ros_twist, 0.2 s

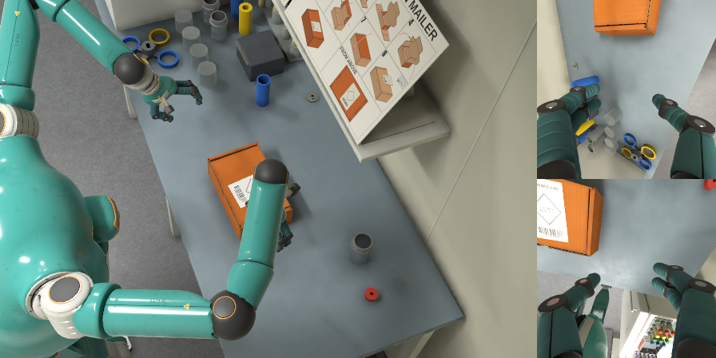R 495 -186 206, -1 -1 -100, 25 -97 1, 73, tips 0 -46 145, 12 45 147, -12 44 147. L 454 238 191, 50 -1 -87, -87 1 -50, 72, tips 0 45 145, 12 -44 146, -12 -44 147. Base. Camera 117 -855 1662, 26 46 -85, 90 -43 4

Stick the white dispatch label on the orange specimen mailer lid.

finished: true
